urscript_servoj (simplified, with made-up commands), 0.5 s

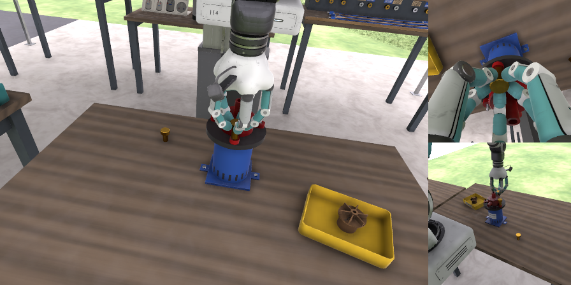R joints -9 38 96 1 51 171, 600 86 192, -10 0 -100, -95 -30 9, 21, tips 0 -18 145, 17 -6 146, 11 15 147, -11 15 147, -18 -6 147. Torso joints 776. Base. Camera 1047 107 475, -79 -11 -60, -19 98 7
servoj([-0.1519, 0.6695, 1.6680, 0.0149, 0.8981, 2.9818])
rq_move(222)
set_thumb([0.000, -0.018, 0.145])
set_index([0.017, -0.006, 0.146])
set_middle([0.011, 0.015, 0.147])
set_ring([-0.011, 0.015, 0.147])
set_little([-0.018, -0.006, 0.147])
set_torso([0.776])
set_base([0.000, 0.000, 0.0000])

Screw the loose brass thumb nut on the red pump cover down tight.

servoj([-0.1485, 0.6564, 1.6485, 0.0214, 0.9513, 2.7559])
rq_move(217)
set_thumb([0.000, -0.019, 0.146])
set_index([0.018, -0.006, 0.146])
set_middle([0.012, 0.016, 0.147])
set_ring([-0.012, 0.017, 0.147])
set_little([-0.019, -0.006, 0.147])
set_base([0.000, 0.000, 0.0001])
